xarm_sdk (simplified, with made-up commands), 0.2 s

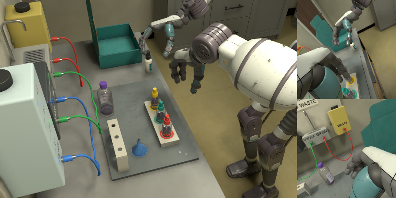R 576 -149 199, 45 62 -64, 81 -59 0, 70, tips 21 13 153, 30 103 154, 6 103 155. L 545 115 236, 0 0 -100, -24 97 0, 50, tips 21 -23 154, 30 -93 155, 5 -93 155. Base. Camera 890 853 901, -20 -71 -67, -96 29 -2
right.set_servo_cartesian([576.1, -148.6, 199.1, 179.6, -50.3, 54.5])
right.set_gripper_position(498)
right.move_thumb(21.3, 13.1, 152.8)
right.move_index(30.4, 103.1, 154.4)
right.move_middle(5.5, 103.4, 154.5)
left.set_servo_cartesian([544.6, 114.6, 236.4, -179.9, 0.1, -166.1])
left.set_gripper_position(354)
left.move_thumb(21.4, -23.4, 153.7)
left.move_index(30.2, -93.3, 154.8)
left.move_middle(5.5, -93.4, 154.7)
base.move(0.0, 0.0, 0.0)

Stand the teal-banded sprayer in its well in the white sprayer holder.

finish()
